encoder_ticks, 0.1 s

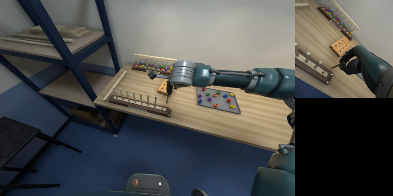R joints 104 47 -101 123 59 -81 87, 512 -100 1030, 1 -2 -100, 99 -12 1, 1, tips 15 39 124, 24 55 126, 6 55 126, -10 41 59, -22 40 54. Torso joints 701. Base. Camera 131 0 1419, 65 4 -76, 5 -100 0
3230,2579,895,3450,2720,1124,3040,1,15,39,124,24,55,126,6,55,126,-10,41,59,-22,40,54,701,0,0,2048

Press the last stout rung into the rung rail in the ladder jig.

3234,2577,901,3512,2728,1094,3082,0,15,44,122,23,51,124,6,52,124,-10,41,59,-21,40,54,701,0,0,2048
